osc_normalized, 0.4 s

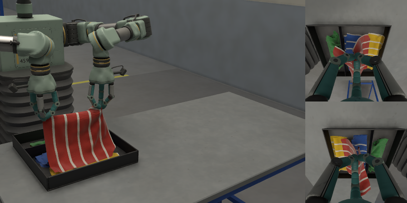R 512 -117 188, 0 0 -100, -86 50 0, 0, tips 0 -4 146, 6 9 146, -8 1 140. L 511 101 188, 0 0 -100, 87 50 0, 2, tips 0 4 146, 3 -9 146, -13 -5 144. Base. Camera 1600 -496 655, -75 57 -34, 59 80 4

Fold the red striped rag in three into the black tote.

[-0.161, -0.001, -0.059, 0.000, 0.000, 0.000, 0.67, 0.000, 0.000, 0.000, 0.000, 0.000, 0.000, 0.000, 0.000, 0.000, -0.160, 0.001, -0.060, 0.000, 0.000, 0.000, 0.66, 0.000, 0.000, 0.000, 0.000, 0.000, 0.000, 0.000, 0.000, 0.000, 0.000, 0.000, 0.000]
